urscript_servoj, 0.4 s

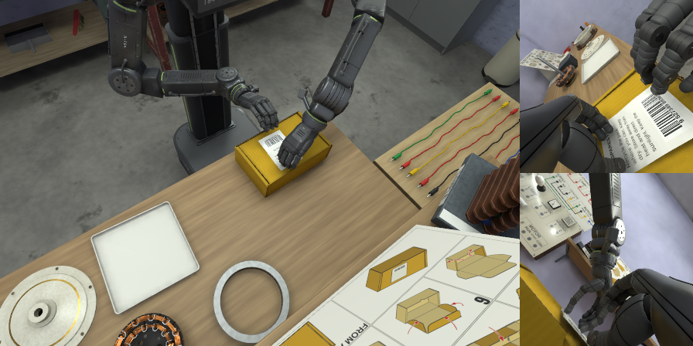R joints -5 25 -52 117 95 54 -99, 431 -68 113, 87 -7 -49, 49 14 86, 33, tips 13 17 104, 17 62 105, 3 62 106, -10 63 102, -23 64 92. L joints 87 13 -113 75 113 -31 -35, 531 -69 90, 5 0 -100, -13 99 -1, 32, tips 12 -16 105, 18 -62 106, 3 -60 105, -10 -60 102, -23 -62 92. Torso joints 754. Base. Camera 812 -419 778, -36 32 -88, 57 82 6
servoj([-0.0867, 0.4417, -0.9079, 2.0495, 1.6597, 0.9492, -1.7261]) # right
rq_move(151) # right
set_thumb([0.013, 0.017, 0.104]) # right
set_index([0.017, 0.062, 0.105]) # right
set_middle([0.003, 0.062, 0.106]) # right
set_ring([-0.010, 0.063, 0.102]) # right
set_little([-0.023, 0.064, 0.092]) # right
servoj([1.5103, 0.2248, -1.9788, 1.3162, 1.9636, -0.5367, -0.6075]) # left
rq_move(155) # left
set_thumb([0.012, -0.016, 0.105]) # left
set_index([0.018, -0.062, 0.106]) # left
set_middle([0.003, -0.060, 0.105]) # left
set_ring([-0.010, -0.060, 0.102]) # left
set_little([-0.023, -0.062, 0.092]) # left
set_torso([0.754])
set_base([0.000, 0.000, 0.0000])

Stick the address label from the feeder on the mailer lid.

servoj([-0.0969, 0.4453, -0.9116, 2.0574, 1.6518, 0.9536, -1.7256]) # right
rq_move(149) # right
set_thumb([0.012, 0.016, 0.105]) # right
set_little([-0.023, 0.065, 0.092]) # right
servoj([1.4973, 0.2262, -1.9784, 1.3078, 1.9635, -0.5343, -0.6207]) # left
rq_move(141) # left
set_thumb([0.011, -0.011, 0.105]) # left
set_index([0.018, -0.059, 0.106]) # left
set_middle([0.003, -0.060, 0.106]) # left
set_little([-0.023, -0.063, 0.092]) # left
